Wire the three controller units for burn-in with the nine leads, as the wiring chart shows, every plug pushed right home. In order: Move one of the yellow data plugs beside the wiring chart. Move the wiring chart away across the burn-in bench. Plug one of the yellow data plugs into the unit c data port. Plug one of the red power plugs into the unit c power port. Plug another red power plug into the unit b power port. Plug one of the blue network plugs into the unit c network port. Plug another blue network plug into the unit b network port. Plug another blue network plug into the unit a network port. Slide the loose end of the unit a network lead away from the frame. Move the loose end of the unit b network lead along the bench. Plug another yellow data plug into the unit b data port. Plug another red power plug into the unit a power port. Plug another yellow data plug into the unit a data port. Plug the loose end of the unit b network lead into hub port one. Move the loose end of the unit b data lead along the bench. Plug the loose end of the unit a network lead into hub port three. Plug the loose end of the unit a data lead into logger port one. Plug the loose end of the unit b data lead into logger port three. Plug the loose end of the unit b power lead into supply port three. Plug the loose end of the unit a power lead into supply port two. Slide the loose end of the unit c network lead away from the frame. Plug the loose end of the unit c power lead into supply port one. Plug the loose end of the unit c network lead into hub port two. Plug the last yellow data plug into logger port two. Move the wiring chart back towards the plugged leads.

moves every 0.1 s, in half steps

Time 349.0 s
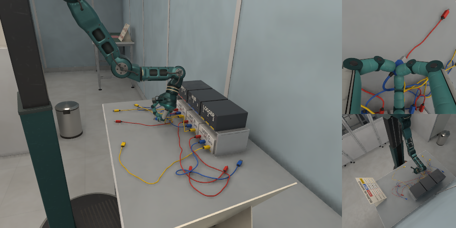C525 R488633514459589520493475597008t500484637i503501634m485509636e446566505

R524500497510560494500i501501502m511490490
R524500497512560495500m511490489
R524502497512560495500t500510493m511490489
R522502496511560497500m511490489
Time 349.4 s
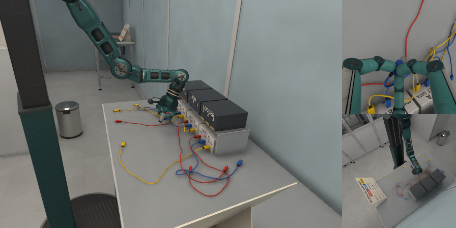C525 R493633514476588542533467588008t500484637i503502634m485509636e448566499

R521500498512560499500m511490489
R521498499512558499500m511490489
R521496499512560499500m511489489
R521496499512560499500t500510492m511489488
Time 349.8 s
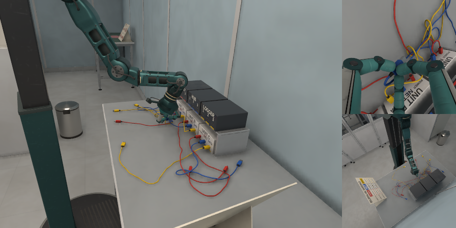C525 R498633515498584554566460564008t500484637i503502634m485509636e446567495

R521494502511560501500m511489488
R520492506511560501500m511489488
R520488508511560501500m511489488
R519486512512560504500m512489488
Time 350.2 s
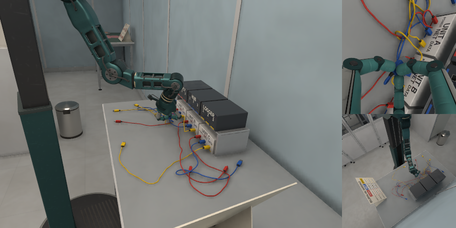C525 R503631516522580556586457527008t500484636i503502634m485509636e440570493

R518482514511560506500m512489488
R517482515509560505500m511489488
R517478520509560505500m511489488
R517474524509560505500m511489488
